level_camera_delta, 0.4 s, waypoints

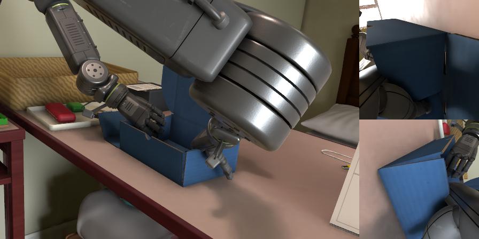R 100 303 732, 38 84 39, -71 0 71, 66, tips 12 0 105, 18 78 105, 4 79 105, -11 79 102, -23 80 90. L -31 289 900, 64 57 52, -56 -11 82, 0, tips 16 -37 105, 21 -48 106, 4 -44 104, -11 -41 102, -23 -41 92. Base. Camera 1124, 3 27 96, 100 -10 0

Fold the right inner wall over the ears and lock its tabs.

R493456494488514515500t500500500i500500500m500500500r500500500l500500500 L503503500501501498500t498475488i496515493m500509495r501502499l500500500 B500500500
